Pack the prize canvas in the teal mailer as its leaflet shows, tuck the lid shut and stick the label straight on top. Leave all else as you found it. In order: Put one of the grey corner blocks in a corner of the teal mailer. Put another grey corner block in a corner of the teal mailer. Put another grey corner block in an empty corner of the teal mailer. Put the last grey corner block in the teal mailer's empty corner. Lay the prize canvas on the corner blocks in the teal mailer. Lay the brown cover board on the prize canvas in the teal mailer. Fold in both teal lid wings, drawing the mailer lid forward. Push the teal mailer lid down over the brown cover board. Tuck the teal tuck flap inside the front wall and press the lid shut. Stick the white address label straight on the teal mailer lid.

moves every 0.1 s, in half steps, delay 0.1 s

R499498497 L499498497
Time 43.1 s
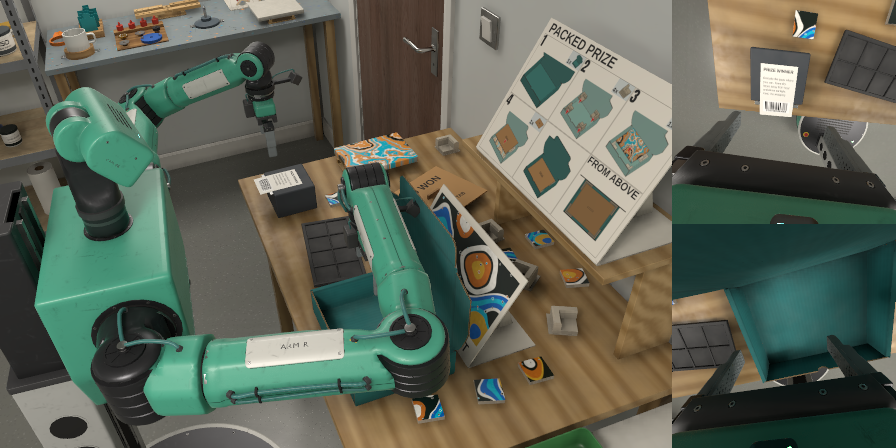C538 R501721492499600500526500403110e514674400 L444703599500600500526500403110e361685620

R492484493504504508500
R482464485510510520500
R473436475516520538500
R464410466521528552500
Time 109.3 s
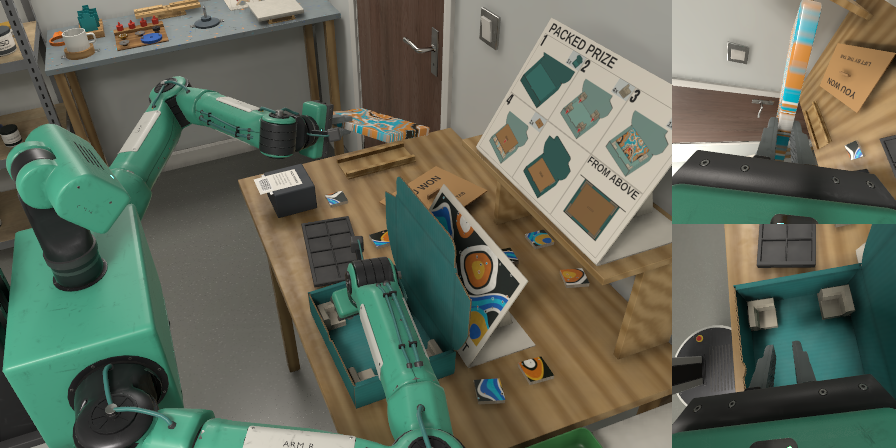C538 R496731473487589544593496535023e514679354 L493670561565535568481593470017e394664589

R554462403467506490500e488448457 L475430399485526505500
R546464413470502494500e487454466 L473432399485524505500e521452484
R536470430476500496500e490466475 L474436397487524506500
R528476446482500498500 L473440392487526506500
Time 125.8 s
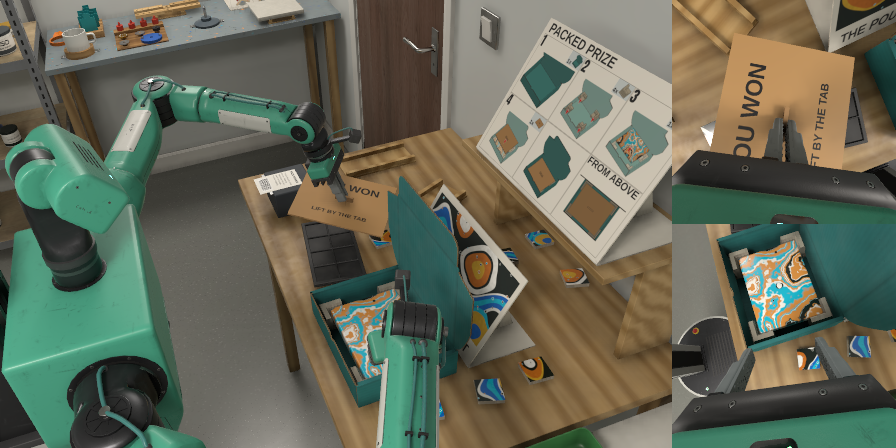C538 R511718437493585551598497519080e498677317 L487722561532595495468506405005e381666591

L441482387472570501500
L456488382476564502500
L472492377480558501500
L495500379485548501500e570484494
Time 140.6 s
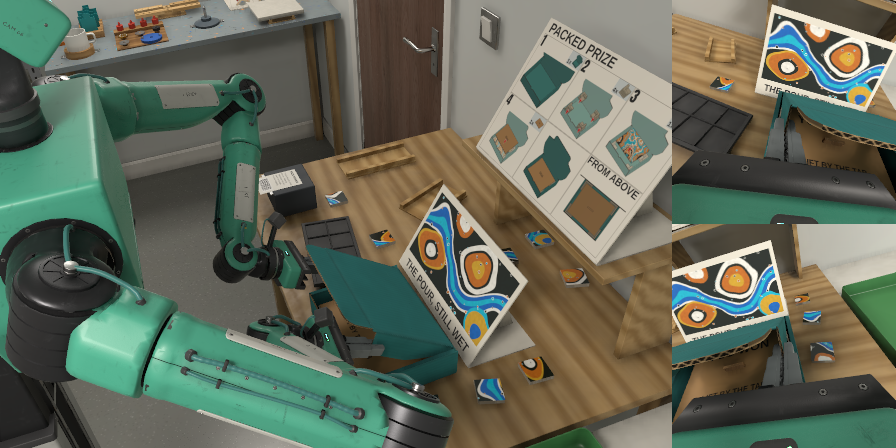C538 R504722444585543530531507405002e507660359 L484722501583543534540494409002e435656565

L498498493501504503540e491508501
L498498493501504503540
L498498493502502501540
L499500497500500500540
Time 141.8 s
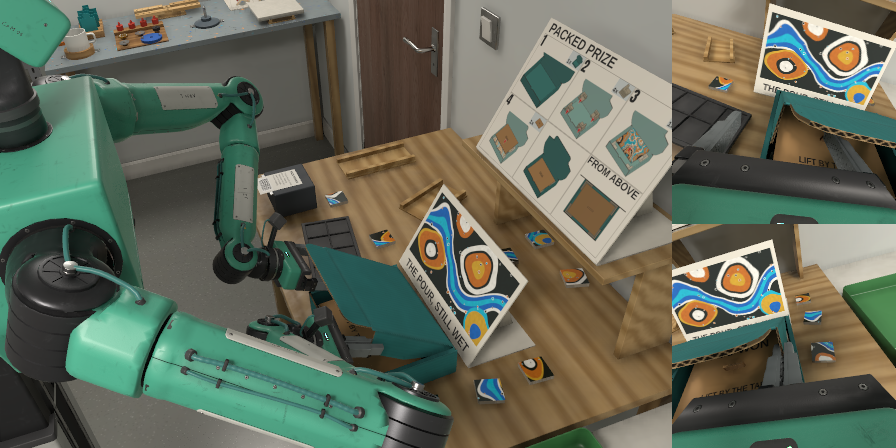C538 R503722444585543531531506405002e507660359 L484722501583544534540495408110e433658565

L498498499
L496496499e489506507
L489492496e485512507
L477488492e480518508
L468482488e474524508
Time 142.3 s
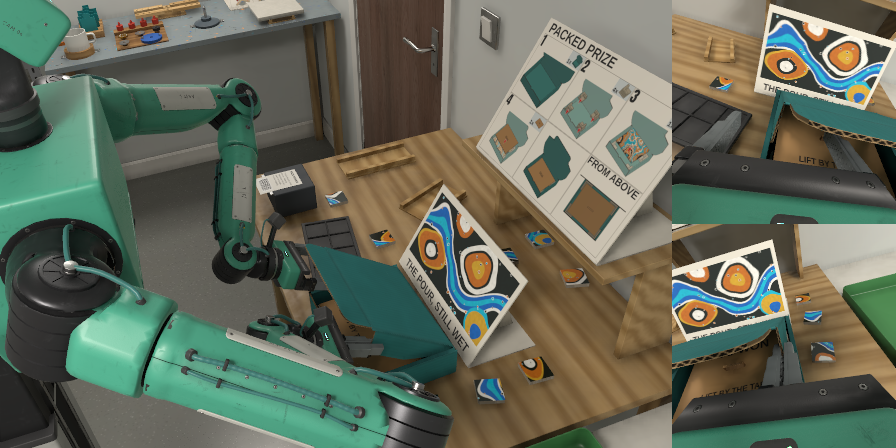C538 R503722445585543531531506405002e507660359 L483721500583544534540495408110e431661566

L461480486500500500500
L468492482499504502500
L482504481497508508500
L493506485496518522500
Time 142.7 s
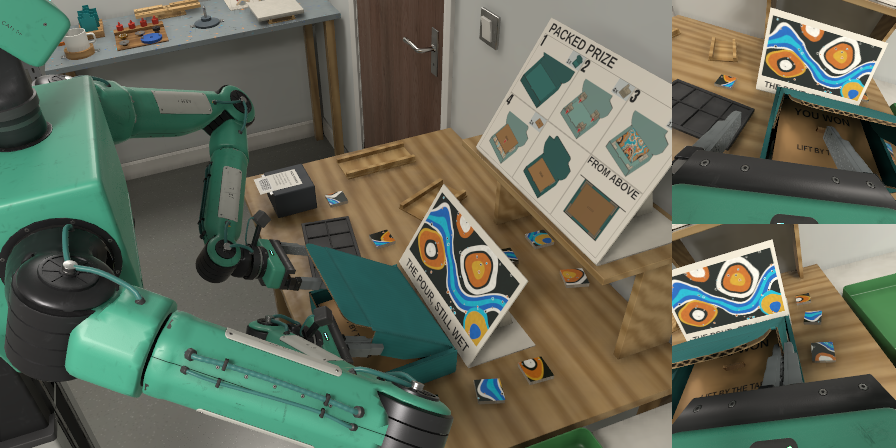C538 R503722445585543531531506405002e507660359 L477718497583545533539495408110e428664566

L495498492495530537500e491430542
L492488499497544554500e488386557
L486482503503556569500e490352556
L483472505510560574500e504340536
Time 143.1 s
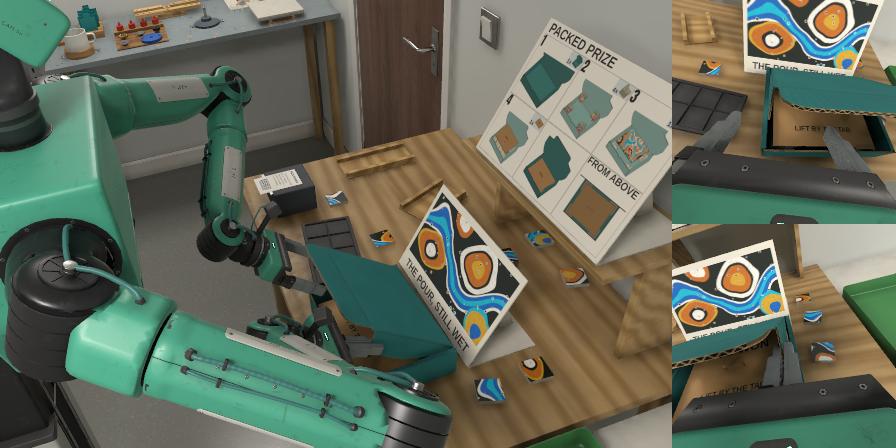C538 R503722445585543531531506405002e507660359 L475719495574565515519501402110e426651573

L481468506515558569500e523346506
Re502496501 L485460507519556564500e536352483
L493452508520552556500e538374471
L503442503510546544500e512422485
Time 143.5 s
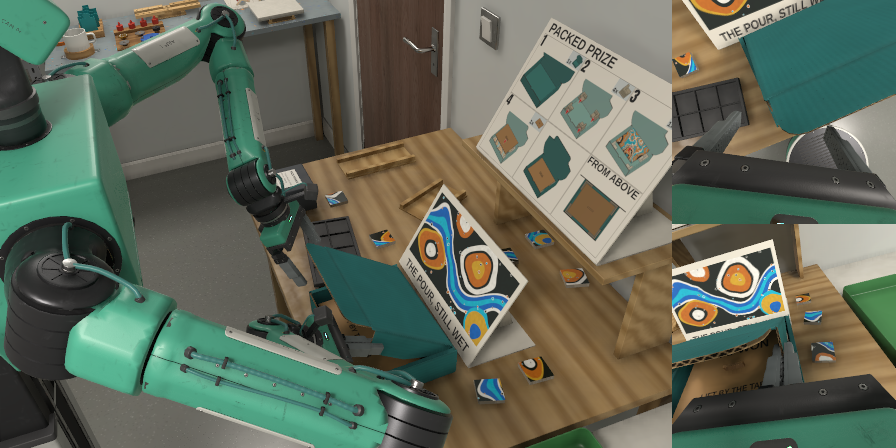C538 R503722445585543531531506405002e507660360 L472712497536593499474509404110e430619576

L517430495495538530500e489452502
L534432487481526518500e482472508
L552444480467516509500e478492513
L571468481465516509500
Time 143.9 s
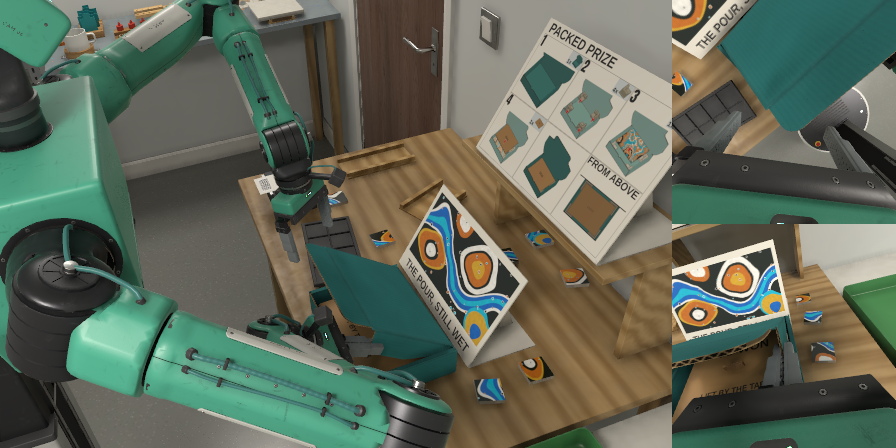C538 R503722445585543531531506405002e507660360 L476699496512599490447498415110e429606575

L588498485470522513500
L597528486473526516500
L595552483470530517500
L586570480460530515500
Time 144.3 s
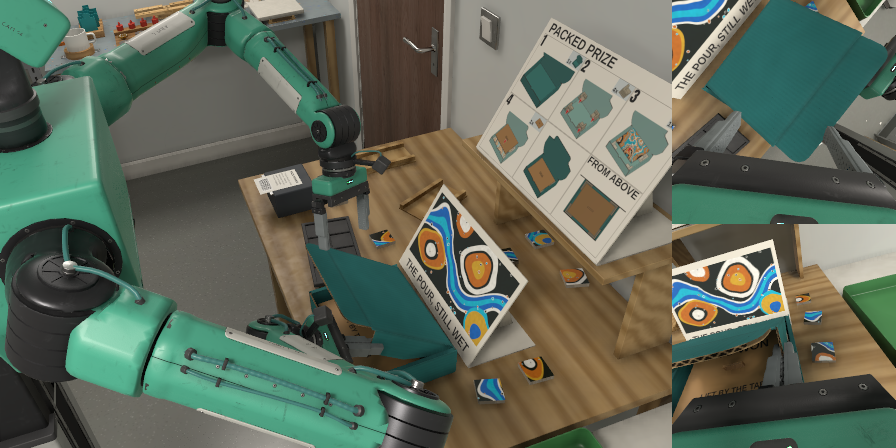C538 R503722445585543531531506405002e507660360 L496699493497593464435471429110e437619571

L574582478450528516500
L562584482447524517500
L553578487450520514500e546618419
L545570493460516511500
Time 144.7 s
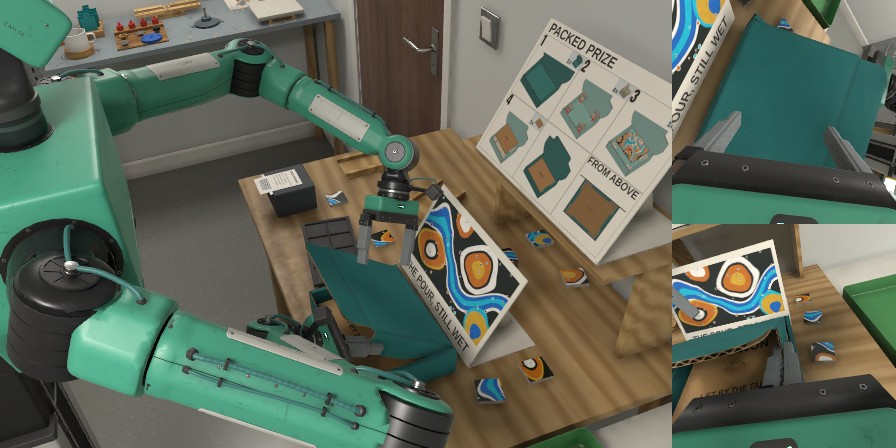C538 R503722445585543531531506405002e507660360 L513715489477574436429442459110e447646558

L539556504476510508500
L530546506488504504500
L514536497
L498532487
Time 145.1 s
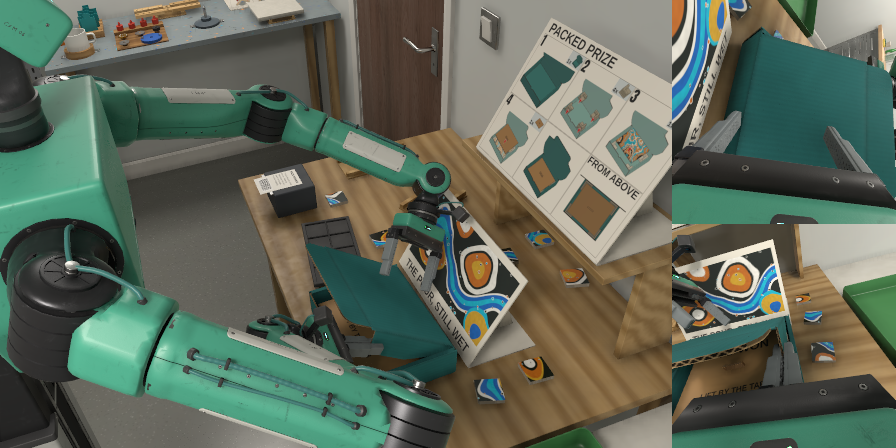C538 R503722445585543531531506405002e507660360 L521727490469560426430433474110e453657544

L493522485
L492512487
L495502492501500498500
hold
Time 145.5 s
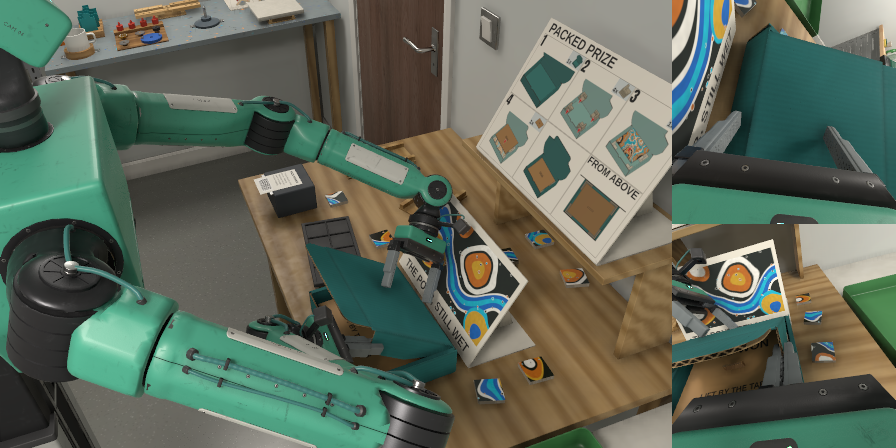C538 R503722445585543531531506405002e507660360 L520731487470561427430433474110e453659543

L496500499
hold
R500500500499500502538
hold
hold
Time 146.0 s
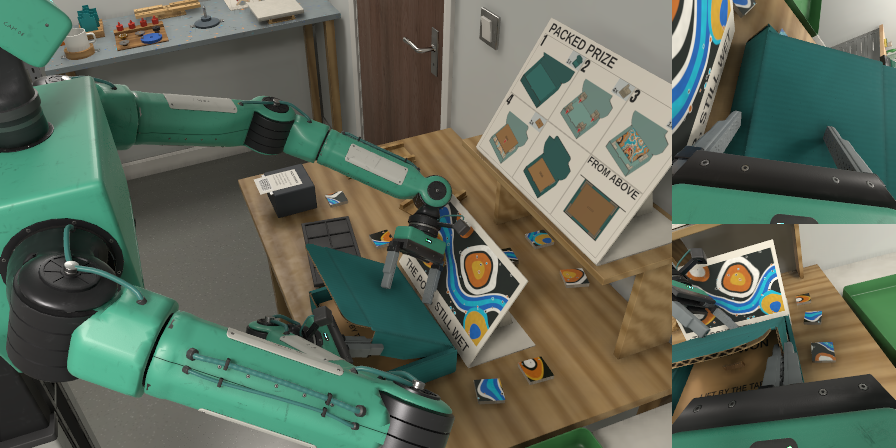C538 R503722445585543531532506405019e507660360 L520731487470561427430434474110e453659543

hold
R494496498
R485492495
R472486490
